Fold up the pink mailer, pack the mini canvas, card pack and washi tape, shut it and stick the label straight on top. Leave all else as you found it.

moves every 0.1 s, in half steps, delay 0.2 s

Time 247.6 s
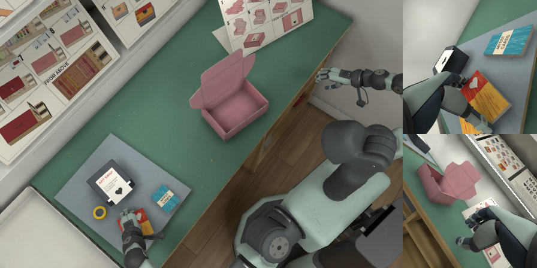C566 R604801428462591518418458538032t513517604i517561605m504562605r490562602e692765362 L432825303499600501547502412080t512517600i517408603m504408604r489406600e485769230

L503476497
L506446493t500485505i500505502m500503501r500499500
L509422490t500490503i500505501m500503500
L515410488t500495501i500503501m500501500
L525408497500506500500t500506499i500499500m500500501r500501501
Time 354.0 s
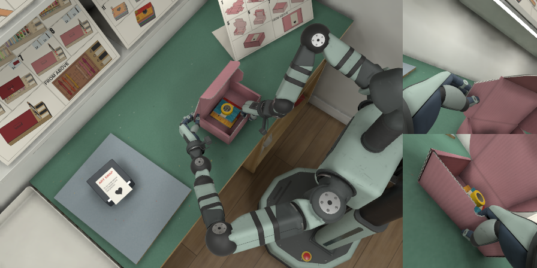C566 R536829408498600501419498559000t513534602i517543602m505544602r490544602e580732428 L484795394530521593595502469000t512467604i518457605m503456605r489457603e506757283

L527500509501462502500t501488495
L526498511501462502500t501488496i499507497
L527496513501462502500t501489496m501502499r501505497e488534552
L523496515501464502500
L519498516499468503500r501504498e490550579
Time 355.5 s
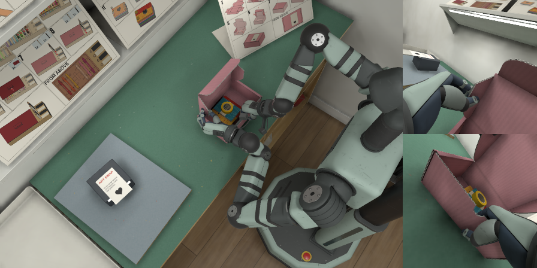C566 R535829409498600501419498559000t513534602i517543602m505544602r490543601e580732428 L493794398463521591593510536000t513467604i518455606m504456604r489459601e526812310

hold
hold
hold
L496498500502514495500t502479491i499515493m500505498r501503499e479482452
L490500495505528490500
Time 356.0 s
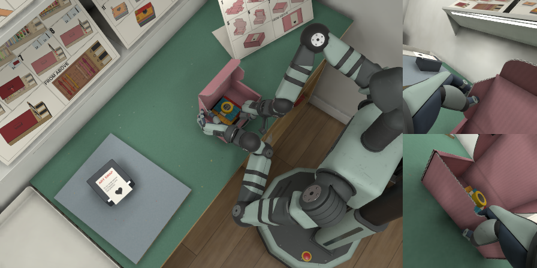C566 R535829409498600501419498559000t513534602i517543602m505544602r490543601e580732428 L492795398462520590592510537000t512467604i518455605m504456604r489458602e527813311

L487502490503532486500t501493497i500505498m500502499r500501500e446424377
L489506489503530486500t501501500i503499500m500499500r499500500e454414387
L488506492503528490500t501501500i503498501r500500499e470424413
L486506492500524496500m500498500r500499499
L485502495499524498500t501500500i500498500
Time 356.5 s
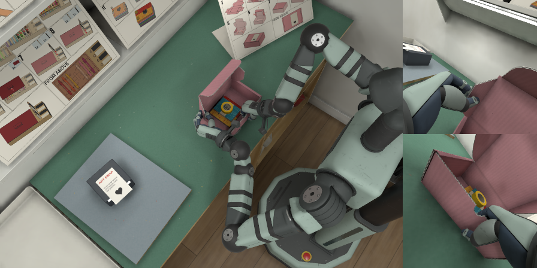C566 R535829409498600501419498559000t513535602i517543602m505544602r490543601e580732428 L490795396487520597599500514002t512469604i517455605m504455605r488457602e516797286

L483502494497524499500t500499500i500499500r500501499
L485500482499522498500t500503500i500496500m500497500r500498499
L488502468500522500500t500507499i500491500m500492500r500492500
L487500460501526502500t500512499i500489499m500489500r501485500
L480500459499530503500t500508500i500492500r501489500
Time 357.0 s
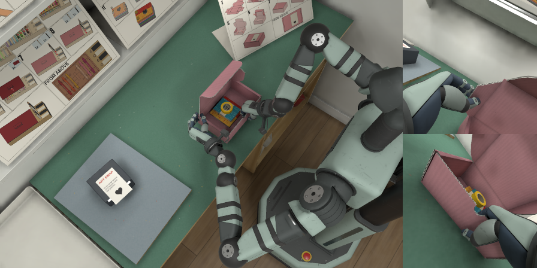C566 R535829409498600501419498559000t513535602i517543602m505544602r490543601e580732428 L487796392506520598600499494009t512472604i517450606m504451605r489453601e515786274

L469502471500532504500t500503501m500495501r501494500
L459504488501534508500t500497501i500500501m500500501r500501500
L455504505501534508500t501496500i500501500m499500500r500504501
L457506517500536504500t501486497i500507498m500503499
L465506531497536497500t500498500i500503500m500503500r500501500e475512557
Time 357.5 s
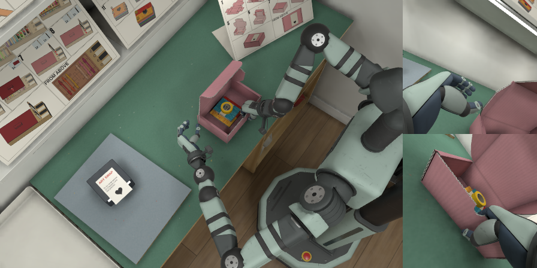C566 R535829409498600501419498559000t513535602i517544602m505544602r490543601e580732428 L479796386533521592594503466022t512478605i517443606m504443605r489444602e515779270

L472506543495534491500t500494499i500504499m500502500r500501500
L486504536497522493500t500504501i500498500m500500501
L496502517499510496500i500499500m500501500
hold
Lm500501500
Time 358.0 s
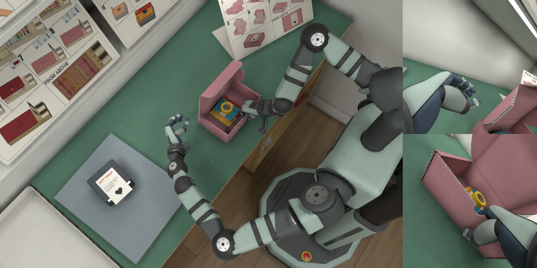C566 R535829409498600501419498559000t513535602i517543602m505544602r490543601e580731428 L473797392554520581583498445015t513473604i517446605m503445605r489446602e510781282

hold
hold
L511504511497500497500t500504500i500497500m500497500r500497500
L521506520496500495500t500505500i500495500m500495500r500495500
L527506526495500493500
L527506524495500491500t500501500i500499500m500499500r500499500
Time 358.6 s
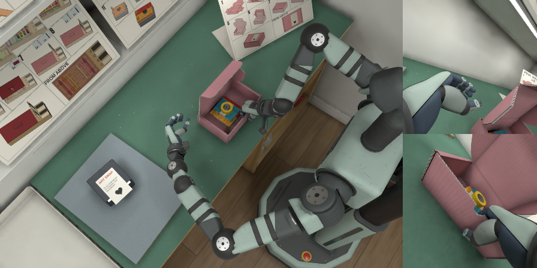C566 R535829409498600501419498559000t513535602i517543602m505544602r490543601e580732428 L475798393555521581583496445019t513477604i518445605m503445605r489445602e509781283

L521508515495502491500t500503500i500497500m500497500r500497500
L516508507495502491500t500507500i500494500m500494500r500494500
L511506502493502492500t500507500m500493500r500493500
L511506500493502494500t500501500i500499500m500499500r500499500
L511508502495504493500t500503500i500499500m500498500r500498500
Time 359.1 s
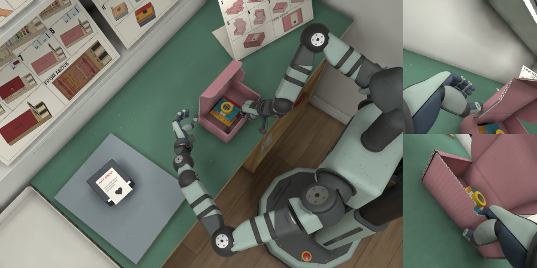C566 R535829409498600501419498559000t513535602i517543602m505544602r490543601e580732428 L480799397557520580582488444032t513483604i518438605m503438605r489438602e509781284

L511508502495504493500t500507500i500496500m500496500r500496500
L512508504495504493500t500510500i500493500m500493500r500493500
L515508505495502493500t500505500i500499500m500500499r500499500
L516506507497504497500t500506500i500498500m500499500r500498500
L514504509500504500500t501509500i500496500m500496500r500496500
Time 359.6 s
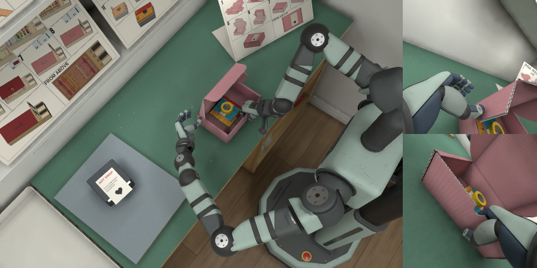C566 R535829409498600501419498559000t513535602i517543602m505544602r490543601e580732428 L483801397560520577580480443044t512489604i518432605m503432605r489431603e509780285

L514500514503504503500t501511500i500494500m500494500r500494500
L515498518505504507500t501506500i500499500m500499500r500500499
L515494522505506509500t501506500i500498500m500498500r500498500
L516492526508506510500t501505500m500498500
L515490528508504510500t501504500
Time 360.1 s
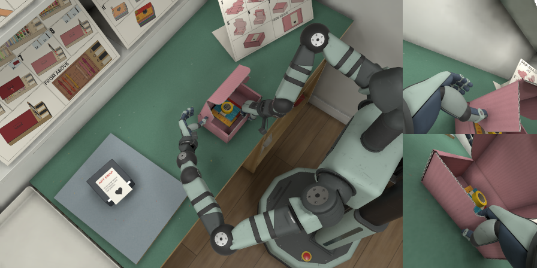C566 R535829409498600501419498559000t513534602i517543602m505544602r490543601e580732428 L487802399563520575578483440054t512496604i518429605m503429605r489429602e508781287

L515492528505502509500t501500500i500502500m500502500r500502500e500514517
L514492525504500505500t501493500i500505500m500505500r500505500
L512496519503500503500t501489500i500505500
L510498515t501494500i500504500m500504500r500504500
L508500516501500502500t500494500i500504500m500504500r500504500
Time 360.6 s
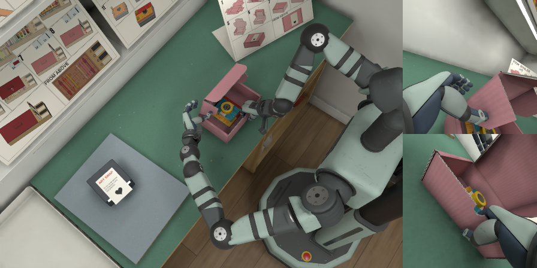C566 R535829409498600501419498559000t513535602i517543602m505544602r490543601e580732428 L490799405564521574577492437053t512496604i518430605m503430605r489430603e508783290

L508500516t500493500i500505500m500507500r500507500
L508500516t500500501i500505500m500505500
L507500512t500502500i500505500m500505500r500506500
L506500510i500505500m500505500r500505500
L504500511t500495500i500502500m500501500r500505500
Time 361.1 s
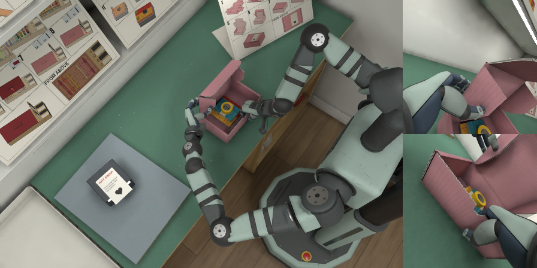C566 R535829409498600501419498559000t513535602i517543602m505544602r490543601e580732428 L492799409564521574577493436039t513490605i518437605m503438605r489438603e508784293

L504500511t501490499i500502499m500500499
L504500509t501489499i500503499m500501499r500502499
L503498507r500503499
L503498507t500492499i500503500m500503500
L503500507t500492499i500504500m500503500r500502500
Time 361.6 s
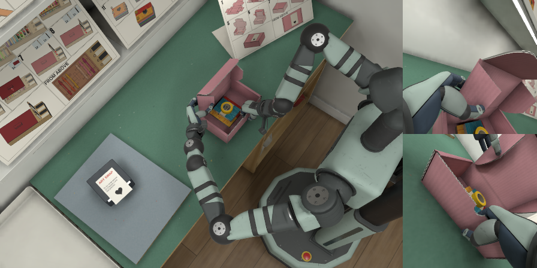C566 R535829409498600501419498559000t513535602i517543602m505544602r490543601e580732428 L493799410564521574577493436031t513485604i518442605m503441604r489442602e508784294

L500500506t501492499i500505499m500503500
L500500506t501491499i500506499m500504500r501503499
Lt501491499i500506499m500505500r501503499
L502500506t501490498i500507499m500505499
L502498506t501490498i500507499m500506499r500501500
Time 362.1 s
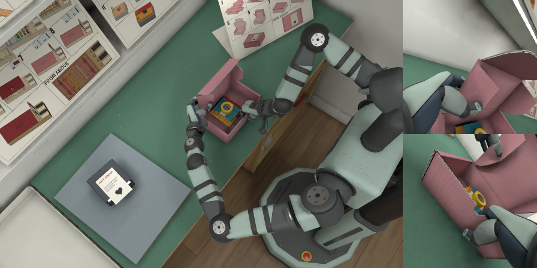C566 R535829409498600501419498559000t513535602i517543602m505544602r490543601e580732428 L493799412564521574577493436020t513478604i518446604m503445605r490444602e508784295

L500498506t501489497i500508498m500506498
L500500506t501490498i499508498m500506499
L500500506t501490497i499508497m500506498r500501500
L501500504t501490497i499507498m500505499
Lt501488496i500508497m500506498
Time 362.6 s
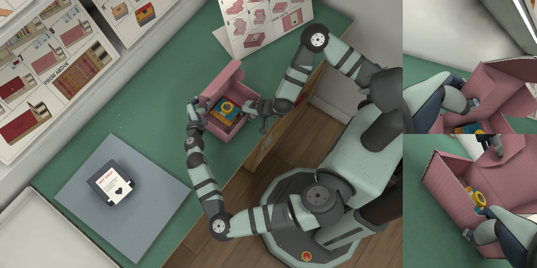C566 R535829409498600501419498559000t513535602i517543602m505544602r490543601e580732428 L493798413564521574577493436005t513470602i517453603m503452604r490446602e507784296

Lt502487495i500508497r500502500
Lt502485495i500509497m501507498
Lt502484494i500510497
Lt502482493i500511496m501508497r500502500
Lt503480492i499512495m500509496
Lt503479491i498513494m500509496r500502499
Lt503478490i499514494m501510496r500502499
Lt504477489m501510495
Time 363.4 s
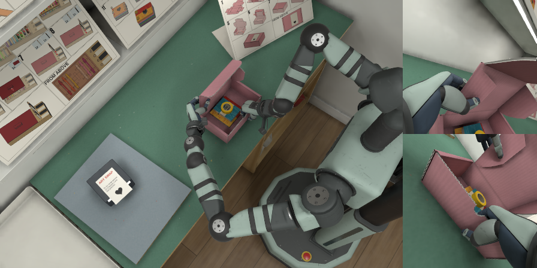C566 R535829409498600501419498559000t513535602i517543602m505544602r490543601e580732428 L493798412563521574577493436003t513470603i517455604m503453605r490450602e507784296

Lt505476489i503515493m501510495
Lt505475488i502516493m501510495r500501500
Lt505474487i502516492m501511494
Lt504479491i501513494m500508496
L503502503t500493498i497504498m500503499
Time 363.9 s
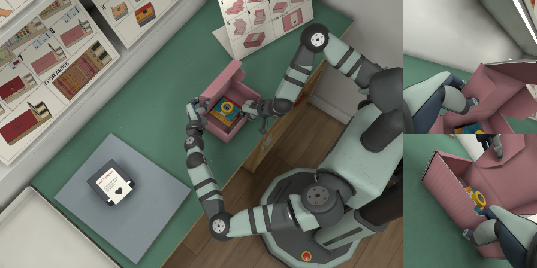C566 R535829409498600501419498559000t513535602i517543602m505544602r490543601e580732428 L493798412563521574577493436003t512470603i518456604m504454605r490451601e507784296

L503502501t499500500i497499500m500499500r500499500
L503504497t500501500
L503504497497502499500i500499500m500499500r500498500
L500506496t500500499i500499500m500499500
Rt504527485i500487494m499494498r501497499 L498504494499500498500t500500499i499499499r500498500
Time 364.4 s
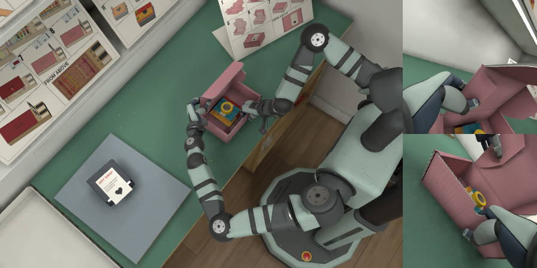C566 R535829409498600501419498559000t513535602i517543602m505544602r490543601e580732428 L493798412564521574576493436007t511473604i514454605m503452605r490449601e507784295

R509526495498502494500t501510496i500495498m500498499r500499500 L496504491t500504499i499494499m500495499r500495500
R509522495498504494500t500499500i501500500m501500500r500501500 L492502486t501508500i500488500m500489499r500492500
R509518495499504496500i500501500m501501500 L491502482t502512501i502485501m500487499r500487501
R508512493499504498500r500501500 L493500481t502515501i502487501m500488500r500487501
R507506491499504498500t500500499i500502501m500502501r500502500 L495500483t502515500i503490500m500492500r500489501
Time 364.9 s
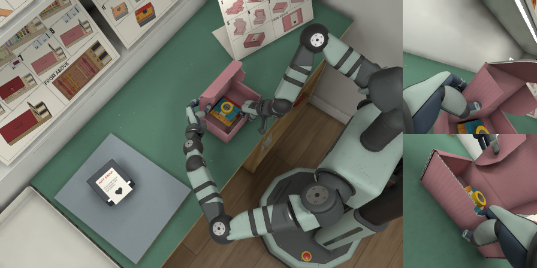C566 R535829409499600501421499561000t513532603i517543601m505544602r490544601e580732427 L492799409564520574576492436028t512482604i514442605m503441605r490440602e508783292

R505502492497504499500t500498500i500504502m500504501r500503500 L492498479t502507500i502499500m500500501r500499500
R504496494499504498500t500491501i500511503m500510502r500509500 L478496459500502500500t501502500i502499500m500499500r499500500
R503488497500504500500t500494501i501511503r500507500 L465490437500504500500t499496500r500502500
R503456497501504504500t500492501i501516503m499509502r500510500 L468482412501500502500t499494500m500499500r500501500e512482442
R505422496505502507500t500493501i501511501m499508501r500509501 L485476401501498504500t499494500
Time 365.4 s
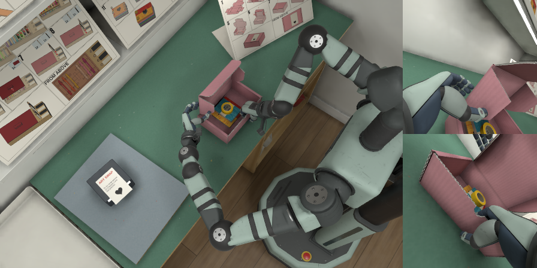C566 R536828408500600500423500564014t513526603i517553604m505553604r490552602e579730425 L487799399565520573576492435046t514493604i517435605m503434605r489432602e508780286

R512408493513500516500t500494501i500505500m499506501e523426459 L511480401500502506500
R520410490519500522500t500497501i500499500m499501501r500502500e519418428 L523486411497510510500
R527410487515496518500t500496500i500501500m499503500r500503500e535420441 L513498446494520513500
R531404486507490508500t500493500i500505500m500506500r500506500e563418475 L491510478494528517500
R535400491497486493500t500490500i500509500m500510500r500510500 L480516504493532520500
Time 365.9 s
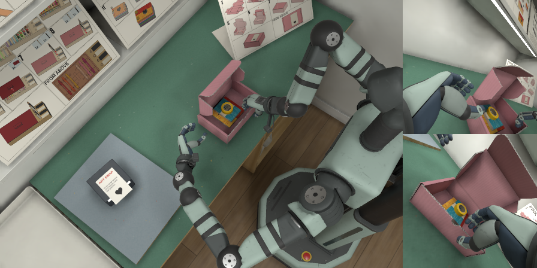C566 R538806406487599511424483563029t513519605i518561605m503560605r490560602e586712414 L487795376568526569572496431041t513488604i518434605m503434605r490433602e514773269

R538398492489484483500t500489500i500511500m500511500r500511500 L480514510493530520500
R539394489486482480500t500489500i500510500m500510500r500511500 L490506506494520513500
R539398485486482480500t500493500i500506500r500507500
R527434487490488487500
R510474494
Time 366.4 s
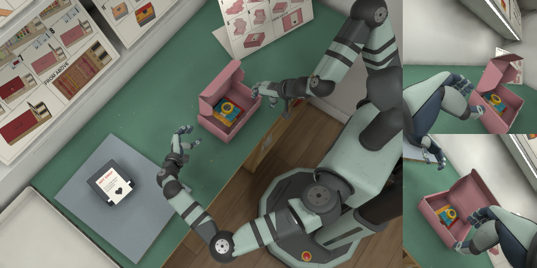C566 R547780403497600502415497552058t512504605i518575605m503574605r490575602e613697424 L483798377576537553557500418041t513488604i518434605m503434605r490433602e508771279

hold
R499502503
R503502501500500500500
hold
hold
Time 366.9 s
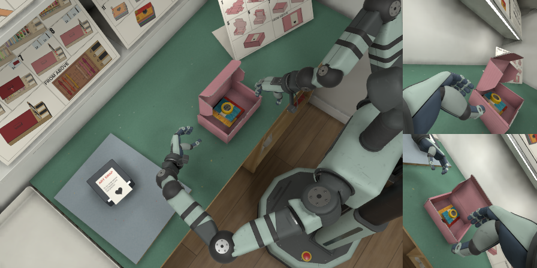C566 R548777402500600500413500550060t512503605i518576605m503575605r490576602e616696425 L483798376576537553557500418041t513488604i518434605m503434605r490433602e508771279

hold
R501500502 L502498499
R501500504 L503498497
hold
L506498498
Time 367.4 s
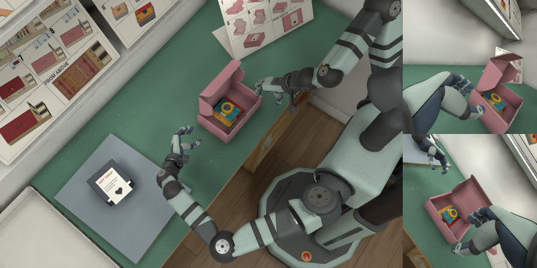C566 R548777402500600500413500550060t512503605i518576605m503575605r490576602e616696425 L483798376576537553557500418041t513488604i518434605m503434605r490433602e508771279

hold
hold
R485466512499500496500 L486504542500504500500t500498500i500502500m500502500r500503500
R467432521495500491500 L471512580500510500500t500495500i500505500m500505500r500505500
R450424532493502488500 L465516604500512500500m500505500r500505500
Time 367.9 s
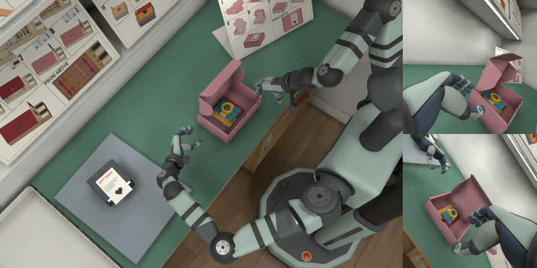C566 R547774402501600500413501550060t512503605i518576605m503575605r490576602e617696425 L482798378577537553557500418040t513487604i518435605m503435605r490434602e507771282

R442438538494502490500 L467516603500512500500t500496500i500504500m500505500r500505500
R431466538495500491500 L481516593500510500500t500496500i500504500m500505500r500506500
R421492539495500493500e437524492 L497516587498510501500i500504500m500505500r500505500
R418508543495500493500 L522530577t500497500i500504500m500505500r500506500
R417514545498500494500 L544542573501502502500t500497500i500504500m500505500r500506500
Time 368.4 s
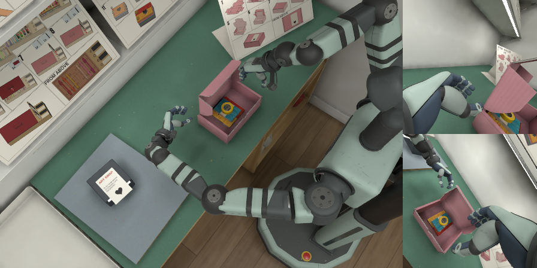C566 R530762412510599494414512550060t512503605i518576605m503575605r490576602e610698423 L475803403582537544547500412026t513481604i518442605m503443605r490443602e504769319

R414514544498500494500 L556554566t500496500i500504500m500505500r500506500
R415512542496500495500 L562552566t500496500i500504500m500505500r500506500
R416512543496500495500 L564546565t500496500i500504500m500505500r500506500
R422512543497500497500 L563538563t500496500i500504500m500505500r500506500
R452508525499500498500 L542522542t500496500i500504500m500505500r500506500
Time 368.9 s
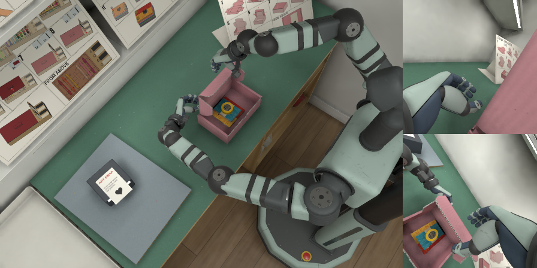C566 R508766423517598490416520550060t512503605i518576605m503575605r490576602e590708415 L488815421582537543546500411015t513476604i518448605m503450605r490452603e509777331

R484500508 L518508514t500496500i500504500m500505500
Lt500496500i500504500m500505500
Lt499496500i500504500
Lt499496500i500504500
Lt500495500i500505500
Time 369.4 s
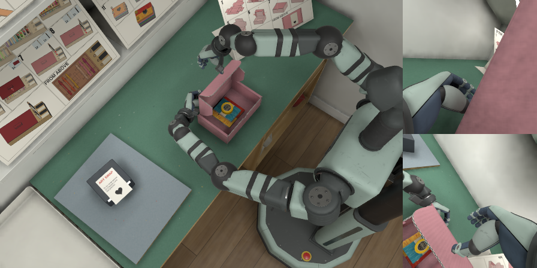C566 R501767426518598490416521550060t512503605i518576605m503575605r490576602e583714410 L493818427582537543546500411002t513470604i518454605m503457606r490457603e510779333

R503502501 Lt500495500
R506508493 L513500495t500495500
R507516484 L524500491500498500500t501490496i499507497m500503498
R508520482500498500500 L527500487t503476488i498516493m501507496e495518470
R509522479 L525498488500498500500t502482492i499512495m501505497e497518475
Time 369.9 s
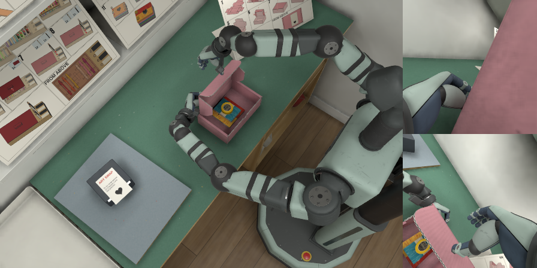C566 R501769425518598490416521550060t512503605i518576605m503575605r490576602e583714411 L495819426582537543547500411000t512465605i518457606m503458605r490457603e510780330

R520522479502500506500 L517498493t502492497i499507497m500502499
R531520475504500511500 Lt501501500i499501499m499500500
R539518474507500512500 Lt500501500i499500500
R539520472506500510500 Lt500499499i500502499
R536522471506500510500
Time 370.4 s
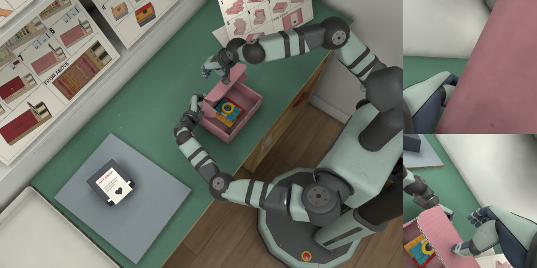C566 R506775419513599493414515549060t512503605i518576605m503575605r490576602e589710417 L498819425582537544547500412000t512464604i518457606m503459605r490457603e509782326

R534526472504500511500
R533528474504500511500 Lm501501500
R534530476505500509500
R534530476505500509500 L504498499
R531530475505500509500
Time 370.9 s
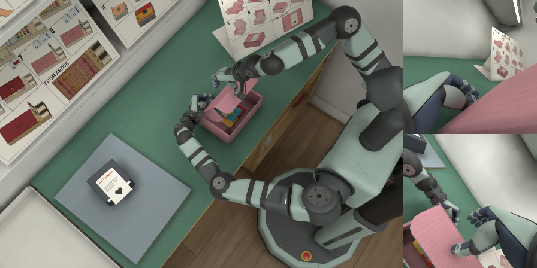C566 R514781412504600498413504550061t512502605i518576605m503575605r490576602e595708422 L498819425582537544547500412000t512464603i519458605m503459605r490457603e509782326

R531530475506500510500
R532530477507500512500
R529532480509500518500t501501500
R522534485515500527500
R512534493519500531500
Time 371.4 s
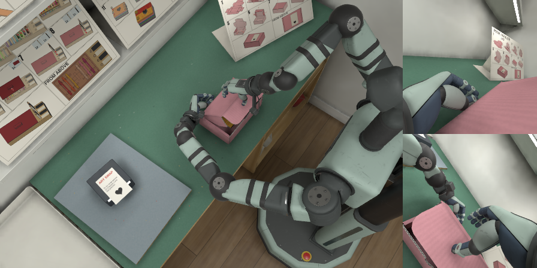C566 R522789407492600504414491550060t512503605i518576605m503575605r490576602e595707421 L498819425582537544547500412000t512464603i519458605m504459605r490457603e509782326

R503532501519500533500
R491528510518500530500
R483530517514500525500
R486536514t501505500
R495544508500500500500t501507500 Li499503499
